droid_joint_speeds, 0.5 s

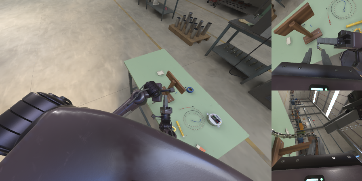R joints -19 -1 -14 80 -10 45 82, 476 -57 186, 90 30 31, -29 -13 95, 8. L joints -4 2 -30 115 -6 -78 141, 457 -15 228, 46 -29 -84, -88 -29 -37, 30. Torso joints 945. Base. Camera 116 26 790, 46 20 -86, 40 -92 0

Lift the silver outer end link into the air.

[0.07, -0.02, 0.00, -0.12, -0.02, 0.15, 0.03, 1.00, 0.03, -0.01, -0.01, -0.07, 0.01, 0.03, 0.00, 0.72, 0.000, 0.000, 0.000, 0.000]
